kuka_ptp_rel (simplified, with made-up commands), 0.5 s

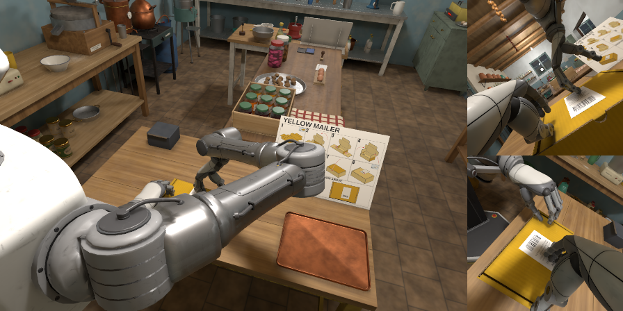R joints 76 35 -91 96 91 -57 -25, 573 -43 112, -2 -37 -93, -17 92 -36, 92, tips 10 -4 134, 25 106 135, 7 103 135, -11 106 132. L joints 1 21 -60 111 -60 -74 82, 478 91 99, 58 10 -81, -79 -14 -59, 22, tips 16 -33 134, 25 -71 135, 7 -71 136, -11 -71 131. Torso joints 811. Base. Camera -33 -444 885, 68 37 -63, 51 -86 5

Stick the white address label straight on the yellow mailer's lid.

R: PTP_REL {A1 2.99, A2 10.48, A3 2.06, A4 10.71, A5 2.47, A6 0.14, A7 4.41}
R: GRIP(103.7)
R: SET_thumb({thumb_x -1.2, thumb_y -5.2, thumb_z -0.6})
R: SET_index({index_x -0.2, index_y 5.0, index_z 0.0})
R: SET_middle({middle_x 1.2, middle_y 5.0, middle_z -0.1})
R: SET_ring({ring_x 0.1, ring_y 5.5, ring_z -0.2})
L: PTP_REL {A1 0.32, A2 0.53, A3 0.79, A4 10.92, A5 3.10, A6 -5.12, A7 -9.66}
L: GRIP(74.4)
L: SET_thumb({thumb_x -2.4, thumb_y 17.1, thumb_z -3.3})
L: SET_index({index_x 0.0, index_y -17.5, index_z 0.0})
L: SET_middle({middle_x 0.1, middle_y -17.3, middle_z -0.1})
L: SET_ring({ring_x 0.0, ring_y -17.7, ring_z 0.2})
SET_torso({t1 0.8})
